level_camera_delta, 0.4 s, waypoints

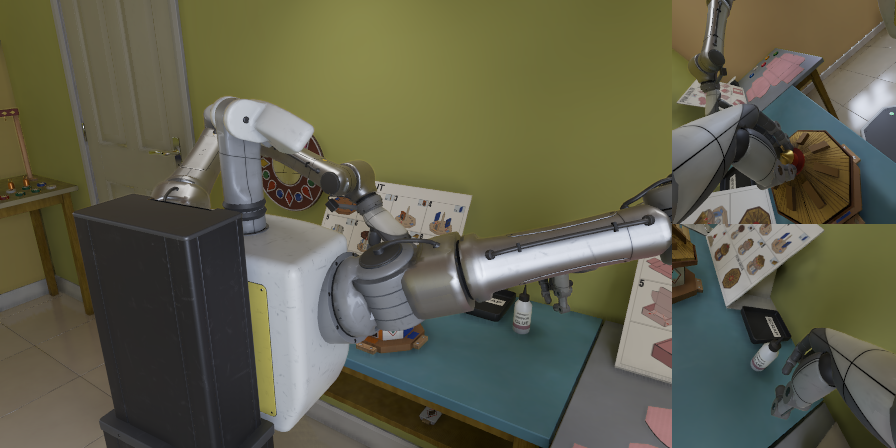R 462 553 984, 0 100 0, -9 0 100, 8, tips 17 33 122, 18 68 124, 7 47 80, -11 44 71. L 104 493 1050, 0 100 1, -74 -1 68, 17, tips 16 -32 134, 26 -66 135, 7 -65 135, -11 -47 60. Base. Camera 650, -1 33 94, 100 3 0

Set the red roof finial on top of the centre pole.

R501501501500500500499t500500500m500500500r500500500 L500501499499595501486t501485496i498510497m499505498r500500500 B500500500
